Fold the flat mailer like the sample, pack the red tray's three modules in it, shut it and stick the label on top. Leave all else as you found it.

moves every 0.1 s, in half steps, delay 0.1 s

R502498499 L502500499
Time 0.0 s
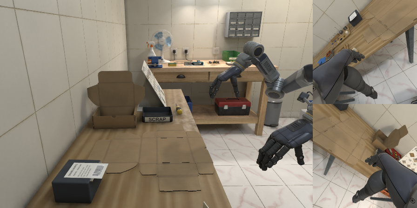C519 R580576497500600500400500499096t515488623i521606624m504606625r487607622l472604602e656576527 L590593387500600500600500501096t515512623i521394624m504394625r487393622l472396602e666595407

R502492499 L502494499
R502480499e500482500 L502480499e498480501
R501464496e500464500 L501464498e500464500
R503450497e498454499 L501452496e498454501
R503446497e496452501 L503448497e493452504
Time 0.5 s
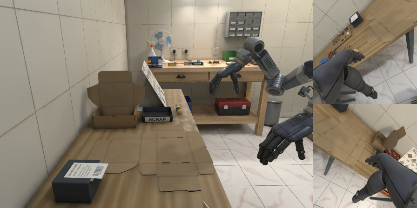C519 R580570497500600500400500499096t515488623i521606624m504606625r487607622l472604602e656571528 L590588387500600500600500501096t515512623i521394624m504394625r487393622l472396602e666591408

R502450499e498454501 L502450499e495454505
R502460501e500460500 L502458499e500458500
R502472499e507470496 L502472499e510468492
Le510484492
R503496497
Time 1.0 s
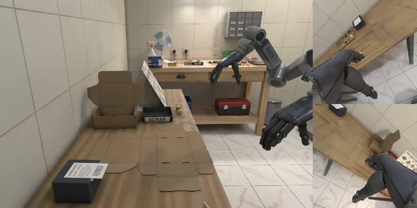C519 R580559497500600500400500499096t515488623i521606624m504606625r487607622l472604602e656560528 L590577387500600500600500501096t515512623i521394624m504394625r487393622l472396602e665580408

hold
hold
hold
B500499500
B502493500
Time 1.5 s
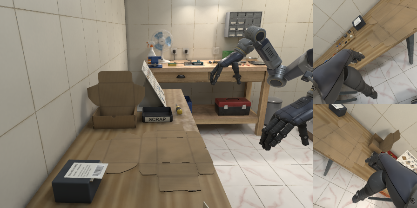C519 R580560497500600500400500499096t515488623i521606624m504606625r487607622l472604602e656560527 L590577387500600500600500501096t515512623i521394624m504394625r487393622l472396602e666579407

B506483500
B510471500
B514460499
B516452499
L500498506 B518447500
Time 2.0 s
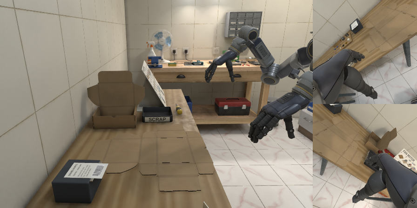C519 R575559511500600500400500499096t515488623i521606624m504606625r487607622l472604602e652560539 L585577401500600500600500501096t515512623i521394624m504394625r487393622l472396602e662579419

B519444500
B519444499
B518446499
B516451500
B514459500
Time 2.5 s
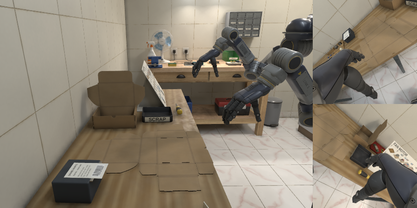C519 R565560542500600500400500499096t515488623i521606624m504606625r487607622l472604602e642560569 L575577432500600500600500501096t515512623i521394624m504394625r487393622l472396602e651579448

B511468499
B507479499
B503490500
hold
R503496495
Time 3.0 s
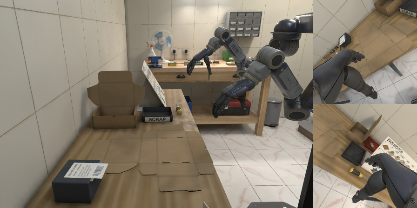C519 R561560555500600500400500499096t515488623i521606624m504606625r487607622l472604602e637559584 L570577445500600500600500501096t515512623i521394624m504394625r487393622l472396602e646579464

hold
hold
hold
hold
hold
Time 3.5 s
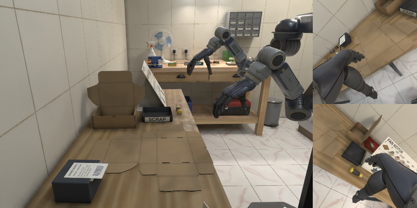C519 R561560554500600500400500499096t515488623i521606624m504606625r487607622l472604602e637560584 L570577444500600500600500501096t515512623i521394624m504394625r487393622l472396602e646579464

hold
R477518469505500497500t500506501i500494501m500493500r500493500l500495503 L466516472501500496500t500494501i500506501m500507500r500507500l500505503
R451540444510500494500t500512501i500488501m500488500r500488500l500491505 L428532450500500492500t500489501i500512501m500512500r500512500l500509505
R437550432512498493500t500512501i500487501m500488500r500488500l500491504 L410538441501500490500t500491501i500512501m500512500r500512500l500509504
R438550430512498493500t500513500i500488500m500488500r500488500l501490504 L412538442500500492500t500494500i500505500m500505500r500505500l501504502
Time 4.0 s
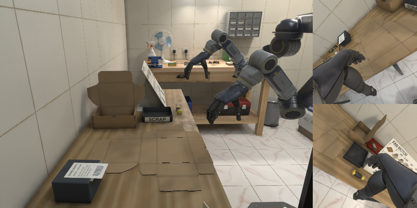C519 R554565547503600504400503499085t515496624i521596626m504598625r488598622l472598606e631559582 L561582438505600500600495501086t515504624i521404626m504403625r488402622l472402606e639578464

R444548431510498494500t500512500i500489500m500488500r500488500l501492503 L416536441500500494500t500499500r500504500l501503501e423474486
R447546432509498496500t500512500i500489500m500488500r500488500l500487502 L418534441500498494500t500488501i500505500m500503500
R445546434512498495500t500513500i500489500m500488500r500488500l500487501e433488462 L416534443502498494500t500497500i500502500m500503500l499500500
R441548433512498495500t500504500i500499500m500499500r500495500l500494500e431484455 L414536442500500492500t500488501i500505501m500504500l499500500
R441548433510500494500t501517498i500492499m500496499r500495500l500497499e435486448 L414538442500500492500t500503499i500499500m500501500l500501500
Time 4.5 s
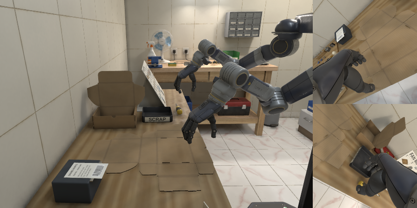C519 R538579529510598515401510498050t515515624i521579626m504580625r488580622l472580610e613557573 L537592422513599501599487502071t515495625i521409626m504408625r488408622l472406607e617571459

R444548431510500494500t500502500i500496500m500496500r500497500l500498500 L414538442500500494500l501501501
R444546431510498494500t500501500m500495500 L417540445500500494500m500499500l501501501
R443548433512498495500t500503500i500497500m500499500l500499500 L418546452499500496500t500503500l501501501
R443548433511498497500t500498500i500500499m500499500 L422560467501500498500l499500500
R443548435509498496500i500501500 L432566484l500499500
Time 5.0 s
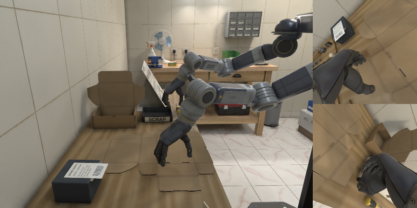C519 R523591513516596524401516498040t515520624i521575626m504576625r488576622l472578609e595553556 L516602409521598500598479501074t515498624i521409626m504408625r488408622l473407608e597561443

R443552442507498496500 L460544496
R441556449507498496500
R443560466 L499498502
R446562484502500501500
R464544497
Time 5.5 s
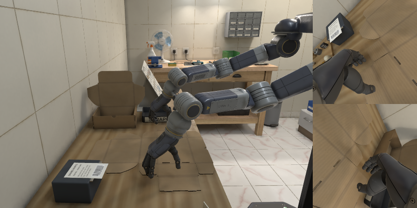C519 R505608499520593531402522498042t515518624i521576625m504576625r488576622l472578609e585550531 L507612407521598501598479501075t515498624i521409626m504408625r488408622l473408608e593559435

hold
hold
hold
hold
hold
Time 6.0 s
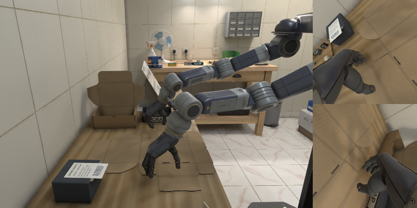C519 R501612498519593531402521498042t515518624i521576625m504576625r488576622l472578609e584549524 L507612407521598501598479501075t515498624i521409626m504408625r488408622l473408608e593559435

R502500501
hold
hold
L504496501
hold
